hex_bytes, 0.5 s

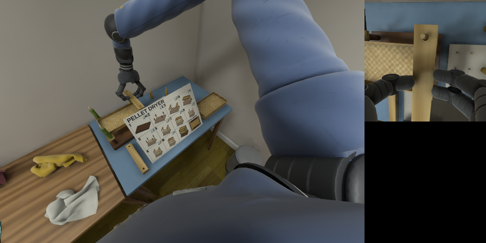R -303 507 564, -13 99 -11, 74 17 65, 28, tips 0 -29 159, 15 22 160, -15 22 160. Base. Camera 1482, 0 80 60, 100 0 0

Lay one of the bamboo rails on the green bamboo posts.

8047FC7EF800800800B7C8007288348008C18198008C9819800800800
